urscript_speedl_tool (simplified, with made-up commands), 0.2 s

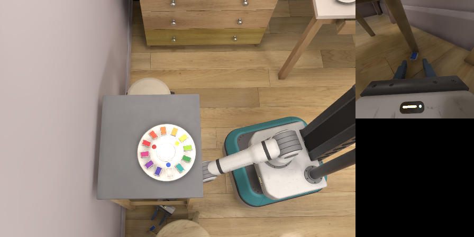R -129 2046 73, -50 39 -77, -84 1 55, 42. Base. Camera 2072, 0 95 33, 100 0 0

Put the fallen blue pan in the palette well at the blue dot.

speedl(in_tool([0.005, -0.001, 0.025, 0.00, 0.00, 0.00]), a=5)
rq_move(158)
set_base([0.000, 0.000, 0.00])
